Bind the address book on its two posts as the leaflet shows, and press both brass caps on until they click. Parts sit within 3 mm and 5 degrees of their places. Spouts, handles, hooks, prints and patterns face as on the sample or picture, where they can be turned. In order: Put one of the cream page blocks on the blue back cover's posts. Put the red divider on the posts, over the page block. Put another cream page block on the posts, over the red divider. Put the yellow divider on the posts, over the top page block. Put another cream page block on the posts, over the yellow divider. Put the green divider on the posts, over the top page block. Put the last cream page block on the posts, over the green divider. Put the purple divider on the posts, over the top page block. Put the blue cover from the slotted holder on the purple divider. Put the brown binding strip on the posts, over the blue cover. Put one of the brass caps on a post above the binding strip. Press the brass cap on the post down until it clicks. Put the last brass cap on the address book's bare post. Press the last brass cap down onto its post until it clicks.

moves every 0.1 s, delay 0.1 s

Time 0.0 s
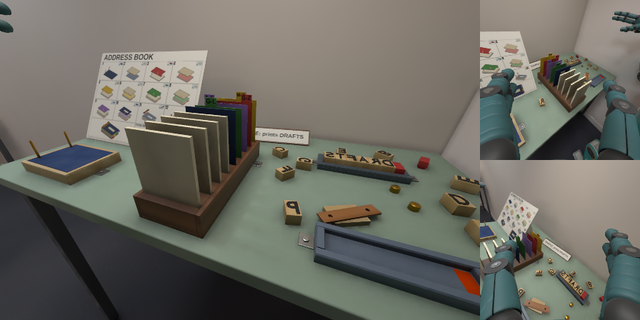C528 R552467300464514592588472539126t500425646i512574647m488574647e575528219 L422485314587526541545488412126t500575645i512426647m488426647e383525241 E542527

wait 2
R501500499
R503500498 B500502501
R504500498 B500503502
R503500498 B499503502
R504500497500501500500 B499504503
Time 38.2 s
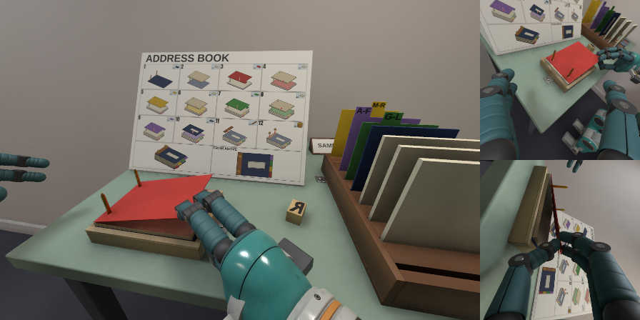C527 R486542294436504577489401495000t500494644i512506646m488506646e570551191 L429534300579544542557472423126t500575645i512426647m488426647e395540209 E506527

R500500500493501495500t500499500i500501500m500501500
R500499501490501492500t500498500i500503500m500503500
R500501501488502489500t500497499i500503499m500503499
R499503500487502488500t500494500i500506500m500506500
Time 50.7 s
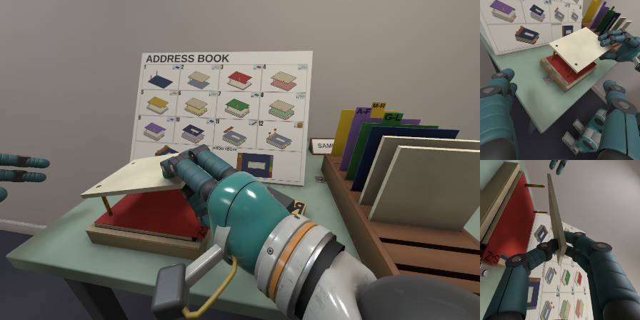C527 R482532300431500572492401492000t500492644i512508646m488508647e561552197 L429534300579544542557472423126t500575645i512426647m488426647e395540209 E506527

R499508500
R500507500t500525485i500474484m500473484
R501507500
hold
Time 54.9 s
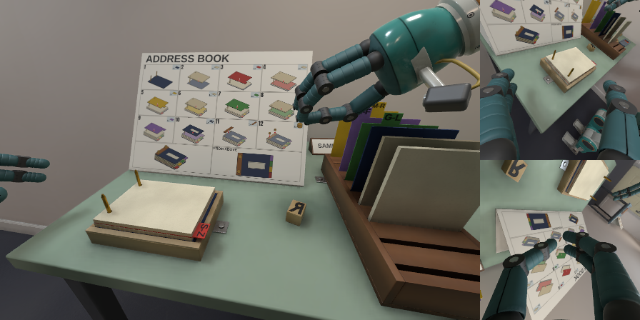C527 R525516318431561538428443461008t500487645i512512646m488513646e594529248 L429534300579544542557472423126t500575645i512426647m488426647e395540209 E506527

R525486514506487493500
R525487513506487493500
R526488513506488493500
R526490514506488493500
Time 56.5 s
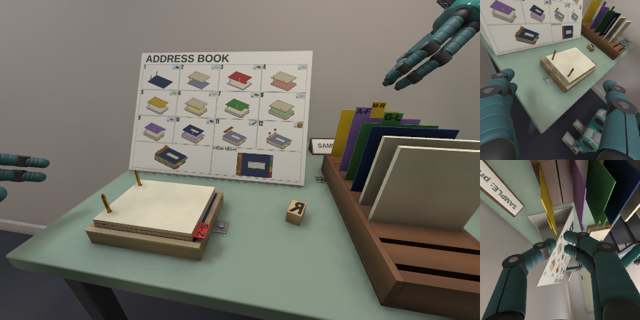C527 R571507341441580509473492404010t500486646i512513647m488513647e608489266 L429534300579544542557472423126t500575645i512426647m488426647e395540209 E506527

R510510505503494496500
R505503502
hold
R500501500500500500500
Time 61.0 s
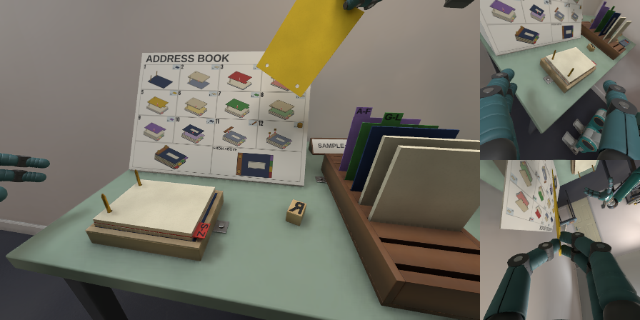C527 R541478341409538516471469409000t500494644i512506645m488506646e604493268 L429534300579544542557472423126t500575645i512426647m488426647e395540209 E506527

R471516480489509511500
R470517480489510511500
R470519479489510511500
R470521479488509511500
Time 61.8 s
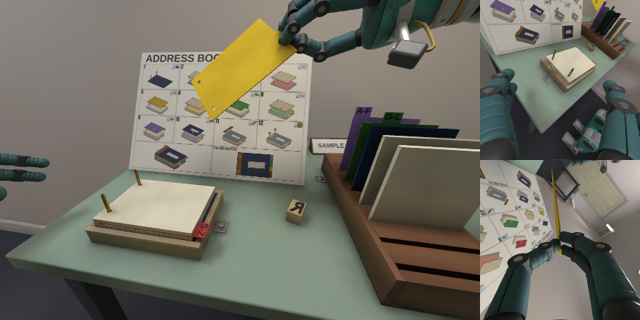C527 R515493324407517534464432436000t500494644i512506645m488506646e604520249 L429534300579544542557472423126t500575645i512426647m488426647e395540209 E506527

R473522476488509510500
R473522476488509510500
R473522476488509510500
R475522478488510510500
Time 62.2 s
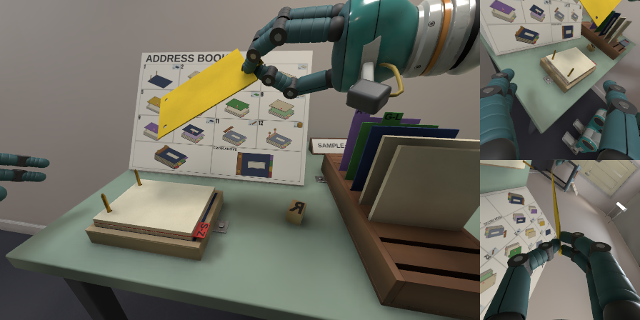C527 R505501315411511543467419452000t500494644i512506645m488506646e599532238 L429534300579544542557472423126t500575645i512426647m488426647e395540209 E506527

R476522480488510510500
R479522483489509509500
R481523485489509509500
R484523488489509508500
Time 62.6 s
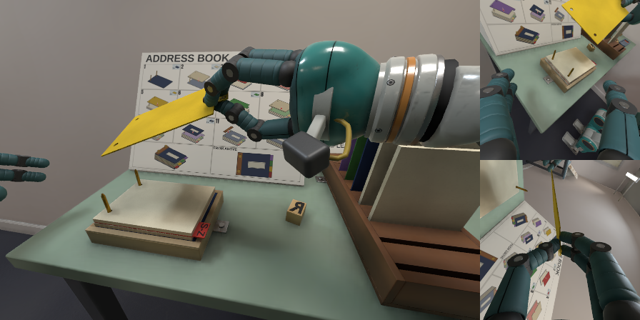C527 R494511306417506556476406474000t500494644i512506645m488506646e583545224 L429534300579544542557472423126t500575645i512426647m488426647e395540209 E506527

R487522490490509508500
R491522492492507507500e469508463
R494523494493505505500e479504471
R496520496496503503500t500527482m500475485
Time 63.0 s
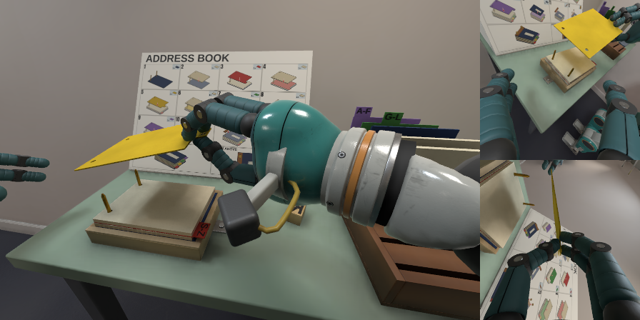C527 R488520302424505565486401491000t500494644i512506645m488506646e567552207 L429534300579544542557472423126t500575645i512426647m488426647e395540209 E506527

R499516499498502501500
R500509500
R500504500
R500501500
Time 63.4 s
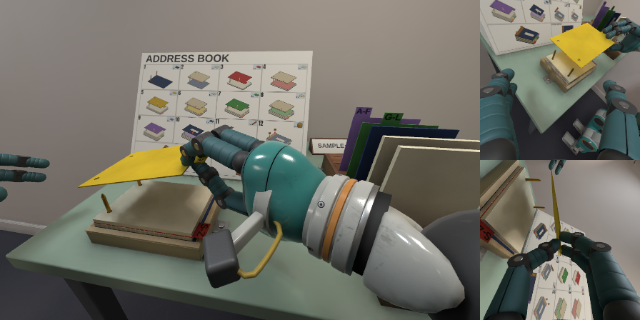C527 R487527301427506568488401495000t500494644i512506645m488505646e565552201 L429534300579544542557472423126t500575645i512426647m488426647e395540209 E506527

hold
hold
R499505498500501500500
R499510497500502500500
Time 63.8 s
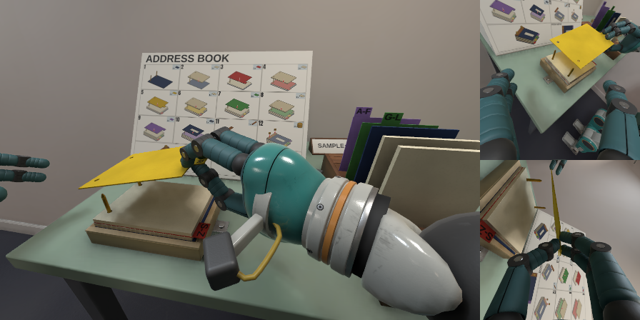C527 R487527301427506568488401495000t500494644i512506645m488505646e565552201 L429534300579544542557472423126t500575645i512426647m488426647e395540209 E506527

R499512498
R500510500
R501510500
R500509500
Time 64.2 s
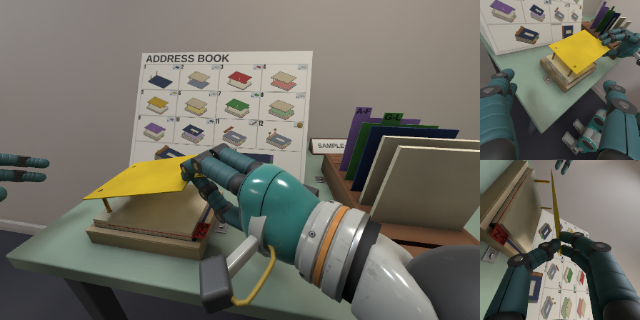C527 R487532300428506569488401496000t500494644i512506645m488505646e566552199 L429534300579544542557472423126t500575645i512426647m488426647e395540209 E506527

R500508500
R500508500
R500509500
R500509500
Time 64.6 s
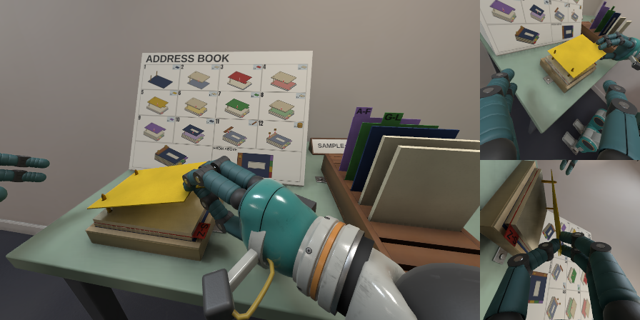C527 R487536300428506569488401496000t500494644i512506645m488505646e568552199 L429534300579544542557472423126t500575645i512426647m488426647e395540209 E506527

R500509500
R500509500
hold
R500501500
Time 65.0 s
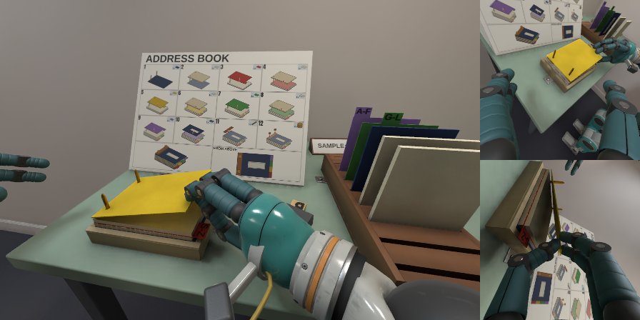C527 R487540300428506569488401496000t500494644i512506645m488505646e570552199 L429534300579544542557472423126t500575645i512426647m488426647e395540209 E506527

R500500500
hold
Rt500521488i500483491m500480489
R500499500498500498500t500508497i500494498m500493497
R499499500496500496500t500499500i500501500m500501500
R499499500493501493500t500498500i500502500m500502500
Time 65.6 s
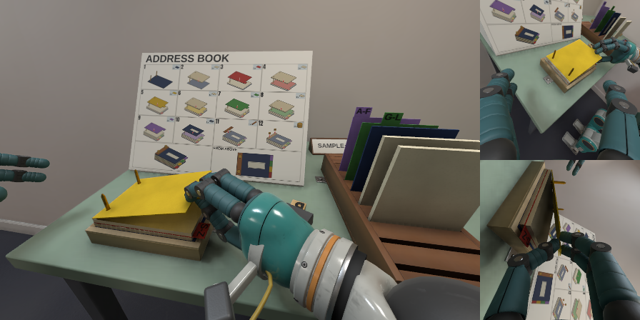C527 R487539300428509569486401498000t500493645i512506646m488506647e569552199 L429534300579544542557472423126t500575645i512426647m488426647e395540209 E506527

R499501500490502489500t500497499i500503499m500503499
R499503500488503487500t500497499i500504499m500504499e465501501
R500504501488503487500t500494500i500505500m500507500
R501504501489502488500i500505501
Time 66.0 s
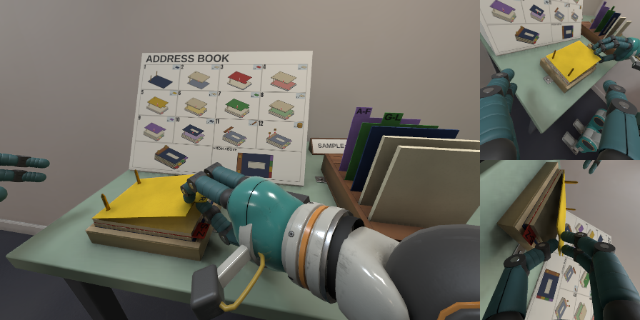C527 R487541300433530568471405513004t500489644i512510645m488510646e558552198 L429534300579544542557472423126t500575645i512426647m488426647e395540209 E506527

R503504500489502488500t500496501
R506503499491502490500
R510500499493501492500
R514498498496498493500
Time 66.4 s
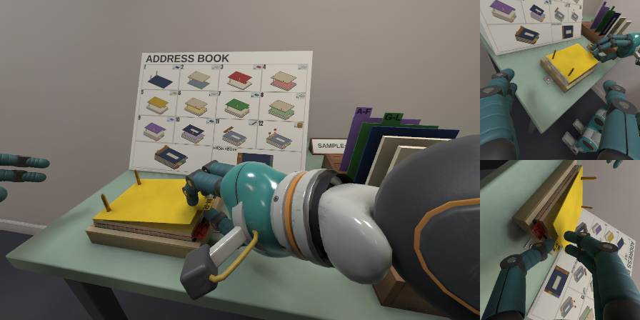C527 R489543300441550564457414527013t500484645i512514646m488515646e550552203 L429534300579544542557472423126t500575645i512426647m488426647e395540209 E506527

R516495497499495494500e510500511
R518492497502492495500
R521490496504489495500
R522490495505486495500
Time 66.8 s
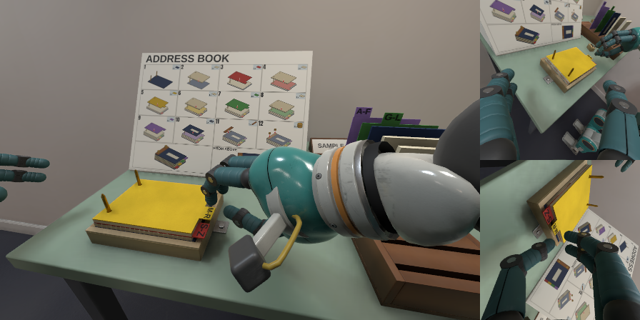C527 R496540298440555558447418523013t500484645i512514646m488515646e555552208 L429534300579544542557472423126t500575645i512426647m488426647e395540209 E506527

R522489494506485495500
R521488494506485496500
R521487493506484496500
R521488493505483496500e532491513
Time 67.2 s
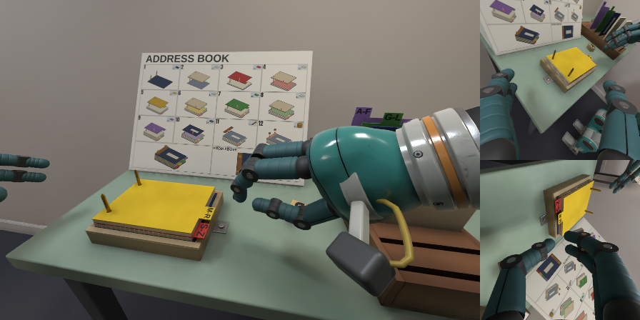C527 R505535295432555549439421503013t500484645i512514646m488515646e570551214 L429534300579544542557472423126t500575645i512426647m488426647e395540209 E506527

R521488493504483497500e529490513
R521487493504483497500
R521487492504483497500
R520487492504483497500
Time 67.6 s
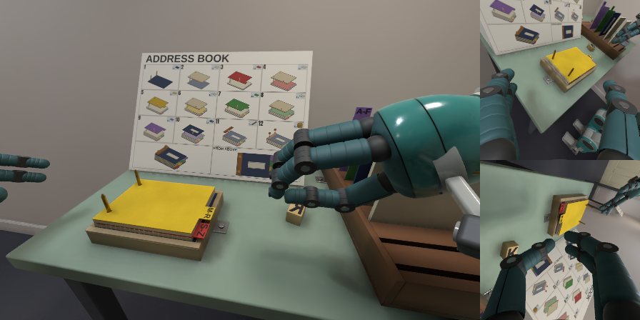C527 R514530292424556535436425481013t500484645i512514646m488515646e584546220 L429534300579544542557472423126t500575645i512426647m488426647e395540209 E506527

R520488492504483496500
R520488492504483495500
R520487493504484495500
R520487494504485495500
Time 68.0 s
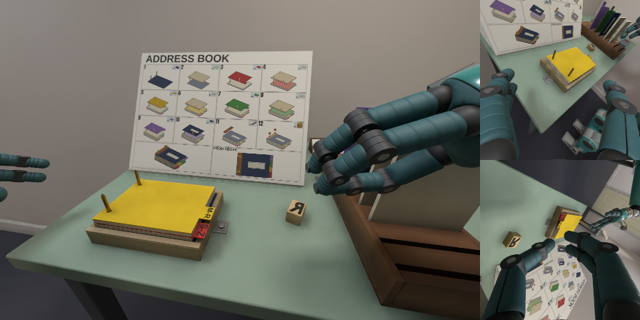C527 R523525288421559518439431461013t500484645i512514646m488515646e595539226 L429534300579544542557472423126t500575645i512426647m488426647e395540209 E506527

R519487494505486494500e514485515
R519487495506487494500e514485514
R520488496506487493500e521479511
R520488497507489492500e527474508
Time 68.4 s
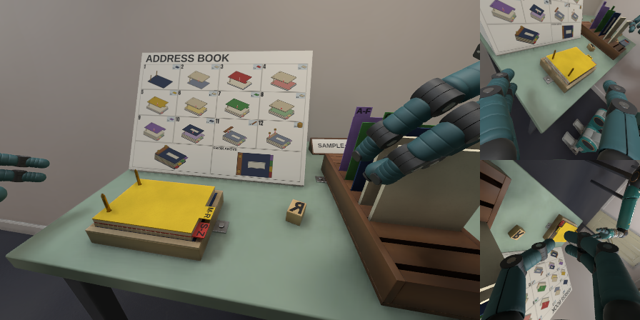C527 R532519285424565507444440443013t500484645i512514646m488515646e603533232 L429534300579544542557472423126t500575645i512426647m488426647e395540209 E506527

R520488498509490492500e524476505
R520490498510491493500e522478501
R520490499511492493500e523476498
R520491501511492493500e519480496
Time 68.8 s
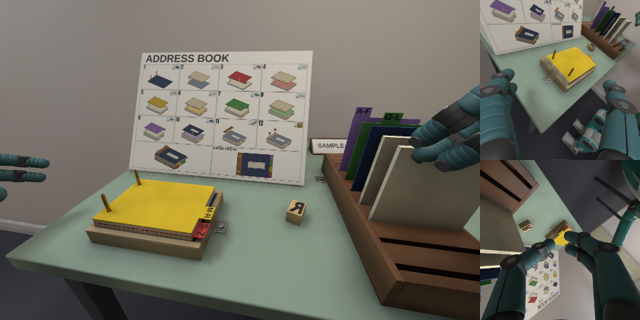C527 R540515284430571506447453429013t500484645i512514646m488515646e613522234 L429534300579544542557472423126t500575645i512426647m488426647e395540209 E506527

R521492502512493493500e513486494
R521495503513493494500e510492491
R521497503514493494500e509496489
R521499505514493494500
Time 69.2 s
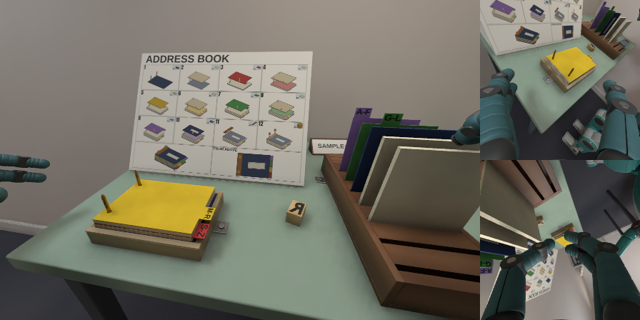C527 R550513285437577513452475416013t500484645i512514646m488515646e620516231 L429534300579544542557472423126t500575645i512426647m488426647e395540209 E506527

R521501506513493495500
R522506508512493495500
R522508509512492495500
R521510510511491495500
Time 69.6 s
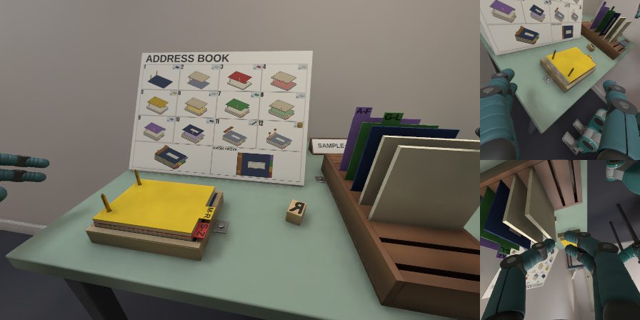C527 R560514288442578522460496408013t500484645i512514646m488515646e622515226 L429534300579544542557472423126t500575645i512426647m488426647e395540209 E506527

R520511510510491494500
R515509508507493495500
R510506505504496497500
R505503503502498499500
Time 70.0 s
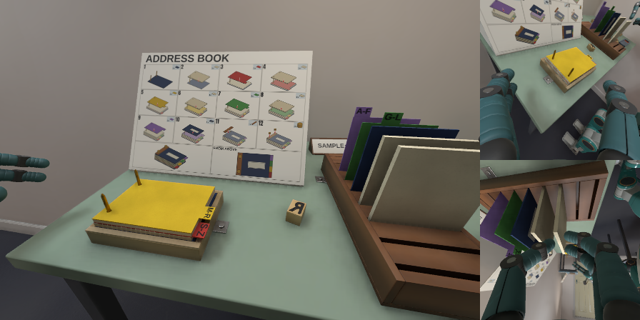C527 R567518292444579525472510405013t500484645i512514646m488515646e623516222 L429534300579544542557472423126t500575645i512426647m488426647e395540209 E506527

hold
hold
hold
R496504500501500499500
R493508501
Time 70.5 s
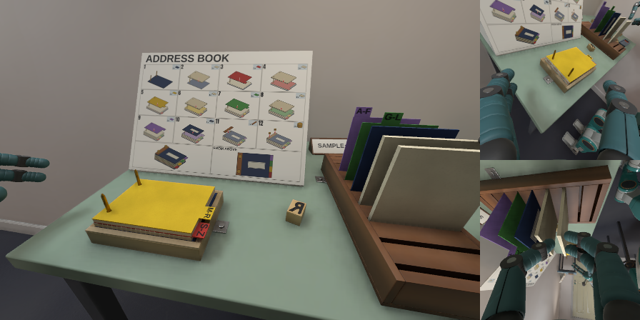C527 R568518292444579526473512404013t500484645i512514646m488515646e623516221 L429534300579544542557472423126t500575645i512426647m488426647e395540209 E506527

R492511502
R492512502
R493510501
R494508500
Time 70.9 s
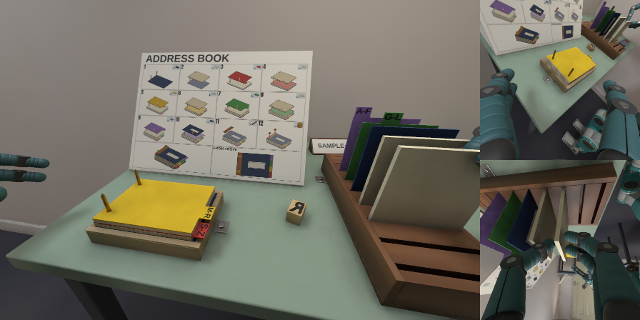C527 R565522293445579526473513405013t500484645i512514646m488515646e622518221 L429534300579544542557472423126t500575645i512426647m488426647e395540209 E506527

R497505500
hold
hold
Rt500503500i500497500m500496500
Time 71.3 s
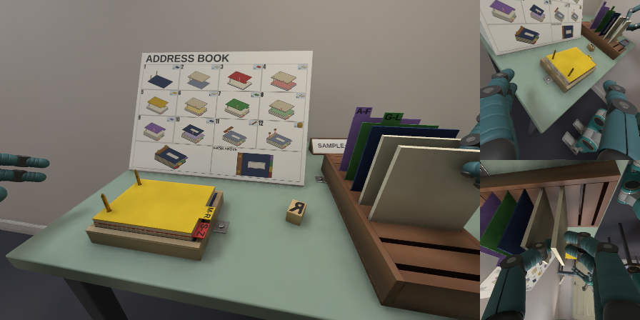C527 R563525293445579526473513405013t500484645i512514646m488515646e621519221 L429534300579544542557472423126t500575645i512426647m488426647e395540209 E506527

Rt500504500i500496500
Rt500504500m500495500
R500500501500500499500t500504500i500496500m500495500
Rt500504500i500496500m500495500
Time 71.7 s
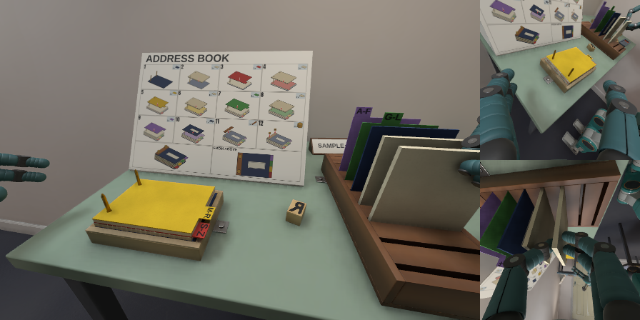C527 R563525293445579526473513405006t500488645i512511646m488511647e621519221 L429534300579544542557472423126t500575645i512426647m488426647e395540209 E506527

Rt500499500i500496500m500498500
Rt500506497i500496498m500495498
Rt500519490i500487493m500486493
Rt500529482i500480488m500479488
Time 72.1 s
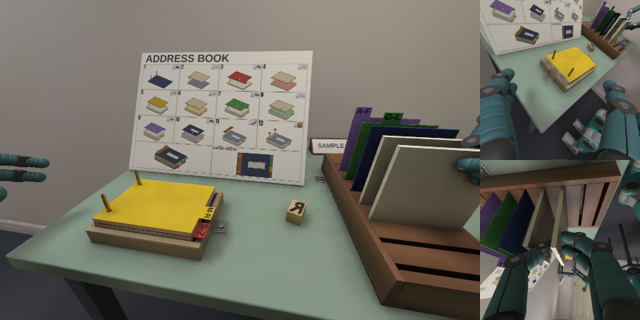C527 R563525293446580526473513405003t500489645i512508646m488508647e621519221 L429534300579544542557472423126t500575645i512426647m488426647e395540209 E506527

Rt500530481i500478488m500477487
Ri500478488
R500499500
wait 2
R500500500
R500499500
R500495500
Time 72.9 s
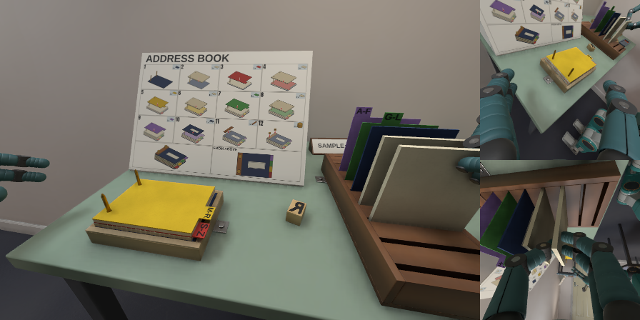C527 R563525293445580526473513405000t500491644i512508645m488508646e621519221 L429534300579544542557472423126t500575645i512426647m488426647e395540209 E506527

R500489500498499501500e500497509
R500479501495497501500e504486518
R500472501492495502500e512471522
R497470499490497505500e510472520
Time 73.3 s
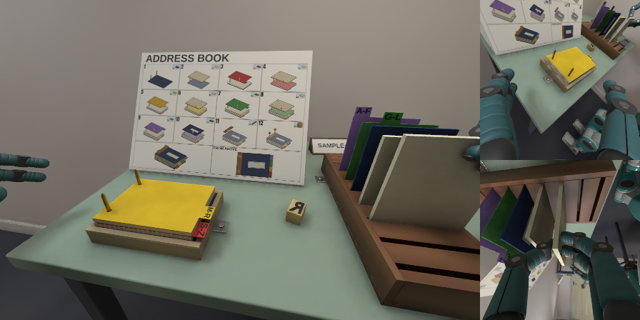C527 R563520293444580522475509404000t500491644i512508645m488508646e622516225 L429534300579544542557472423126t500575645i512426647m488426647e395540209 E506527

R493474498490500508500e503485516
R489479497491504510500
R485486496491507511500
R481492497492508512500
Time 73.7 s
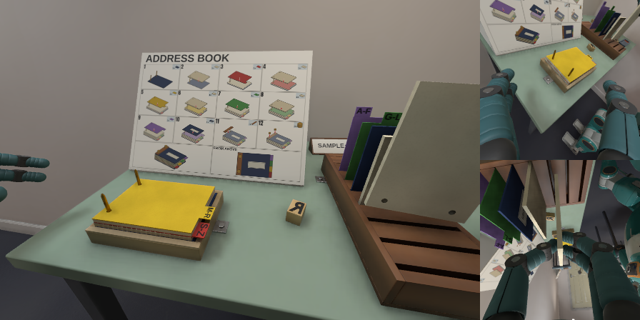C527 R561509292437577511477495403000t500491644i512508646m488508646e624508232 L429534300579544542557472423126t500575645i512426647m488426647e395540209 E506527

R479497499492509512500
R477500500492510511500
R475502501493510511500
R474504502494510511500t500527483i500477487m500476486
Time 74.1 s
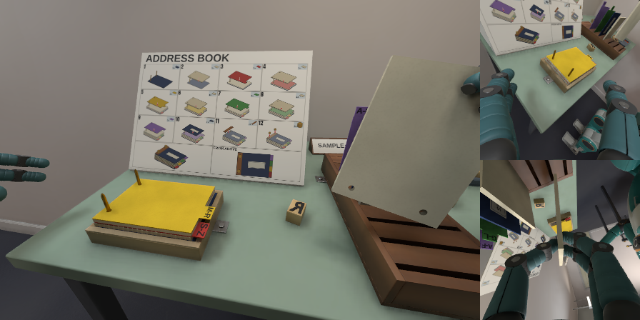C527 R551506292425566511466476409000t500492644i512508646m488508646e621513232 L429534300579544542557472423126t500575645i512426647m488426647e395540209 E506527

R474506503494510511500
R473506503493511511500
R472507503493512511500
R471507502494513510500
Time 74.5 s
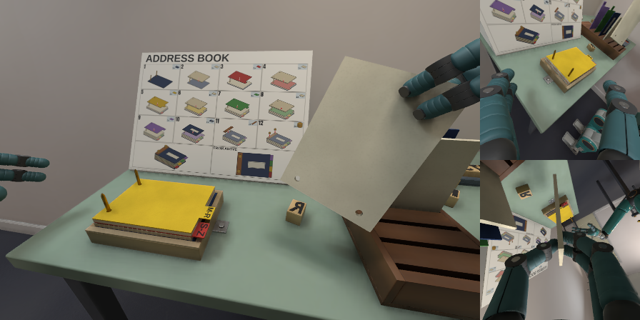C527 R539508293418554517457461418000t500491644i512508646m488508646e616521230 L429534300579544542557472423126t500575645i512426647m488426647e395540209 E506527

R471507502494513509500
R471508503493514508500e480521494
R470509504493514508500
R469509503493515508500
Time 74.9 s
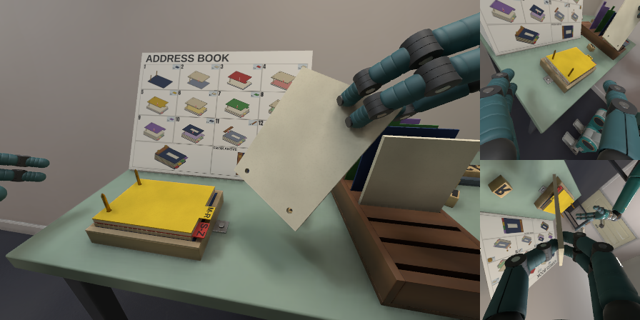C527 R528510294416546528450449430000t500491644i512508646m488508646e609529228 L429534300579544542557472423126t500575645i512426647m488426647e395540209 E506527

R470509503493515507500
R470509503493515506500
R470509503492515506500
R471508503492514507500e462521496
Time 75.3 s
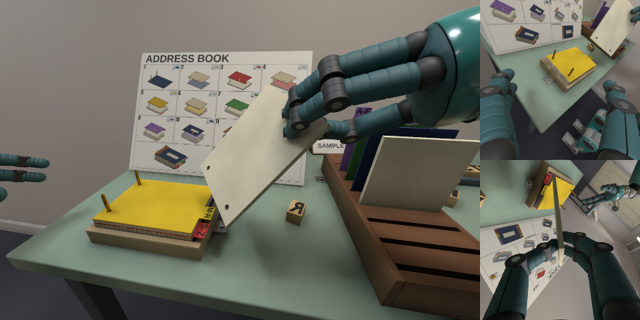C527 R513515296419540543442435451000t500492643i512508646m488508646e598538226 L429534300579544542557472423126t500575645i512426647m488426647e395540209 E506527

R472508503492513508500e459521493
R472509503492512509500e459518490
R473509503492511511500e460516485
R474508503493509513500e463513480
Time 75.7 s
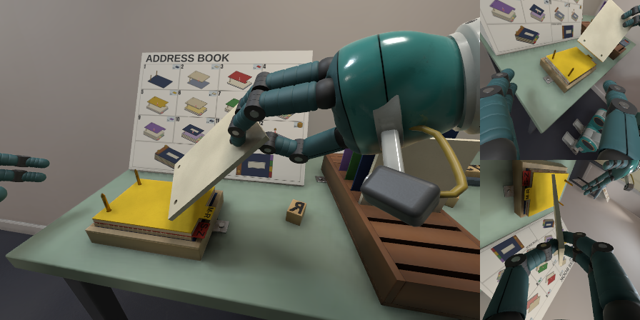C527 R501518298424537554443423472000t500492643i512508646m488508646e581546224 L429534300579544542557472423126t500575645i512426647m488426647e395540209 E506527

R475509502495508514500
R478508502497507515500
R481507501498505515500t500526484
R483506501499504516500
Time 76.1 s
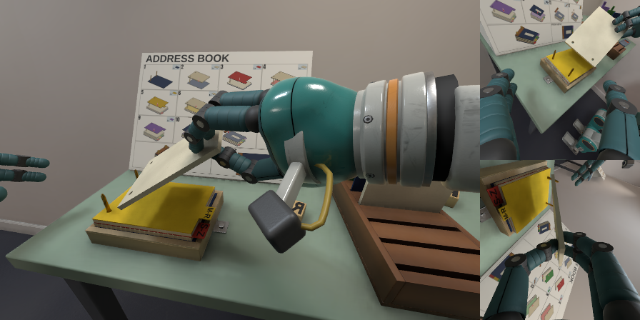C527 R490521300425526560457411485000t500492643i512508646m488508646e566551214 L429534300579544542557472423126t500575645i512426647m488426647e395540209 E506527

R485506501500505516500
R488505500500506515500
R489505499499506514500
R491508499499506512500
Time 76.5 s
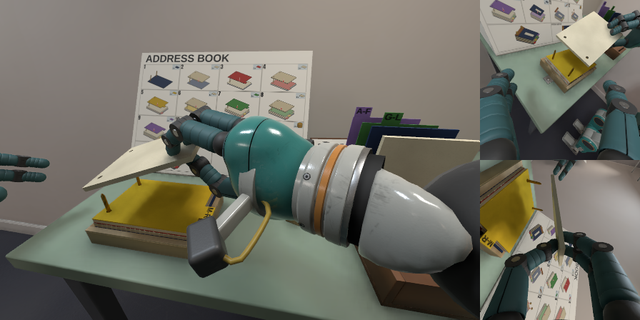C527 R484523300425509566478403488000t500492643i512508646m488508646e558552203 L429534300579544542557472423126t500575645i512426647m488426647e395540209 E506527

R494512498499505508500
R497512499499503504500
R499510500
R500506500
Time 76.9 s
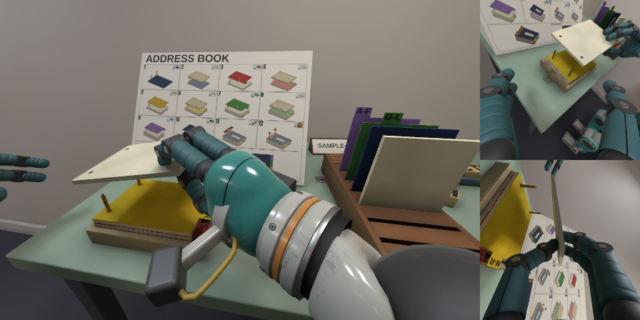C527 R481527300430501571490401491000t500492643i512508646m488508646e554552196 L429534300579544542557472423126t500575645i512426647m488426647e395540209 E506527

hold
hold
R499504499497501499500
R499507499495502497500
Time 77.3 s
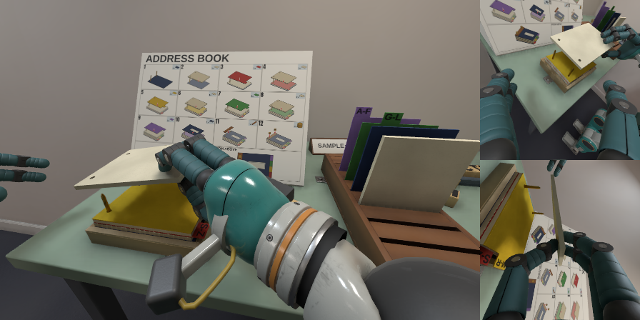C527 R481528300430501571490401491000t500492643i512508646m488508646e555552195 L429534300579544542557472423126t500575645i512426647m488426647e395540209 E506527

R499509500496502498500e486498492
R500510500e495499495
R500510500e503500498
R500509500
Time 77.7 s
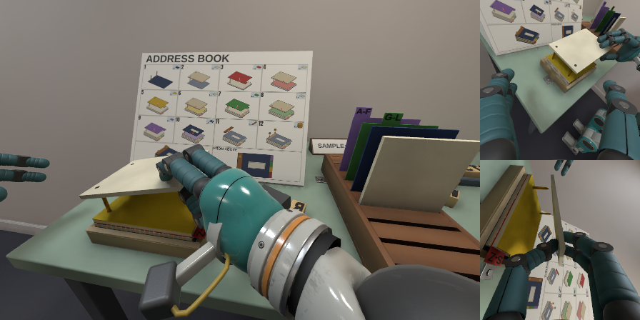C527 R481532300432506573487401496000t500492643i512508646m488508646e551552193 L429534300579544542557472423126t500575645i512426647m488426647e395540209 E506527

R500508500t500526485i500476486m500475485
R501509500
R500506500
hold
